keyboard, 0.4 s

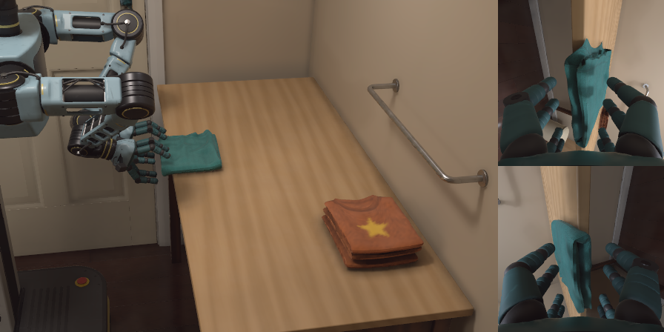R -223 940 1555, 89 41 17, -41 91 -8, 70, tips 19 -44 131, 19 42 131, -19 43 131, -19 -43 131. L -243 940 1661, 89 41 17, 41 -91 8, 70, tips 19 44 131, 19 -42 131, -19 -43 131, -19 43 131. Base. Camera 1732, 2 52 86, 100 -3 0

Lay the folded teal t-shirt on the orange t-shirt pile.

R> d21 w4 l1 L> d21 w4 l1
